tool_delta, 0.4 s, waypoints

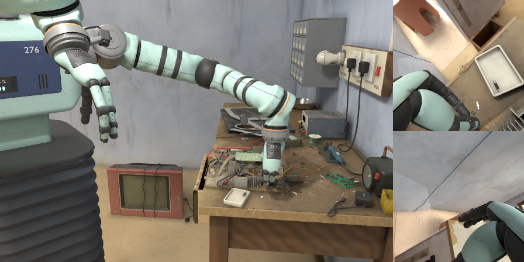R -151 135 471, 0 100 0, 61 0 -79, 81, tips 13 -10 103, 18 89 104, 3 90 105. L 178 371 768, 4 87 48, 8 -49 87, 0, tips 17 -23 106, 16 -34 98, 4 -34 54. Camera 422, 0 30 96, 100 1 0

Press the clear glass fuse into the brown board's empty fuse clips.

R500500500500500500500 L483507537491491515500t500493499i501503498m500500500
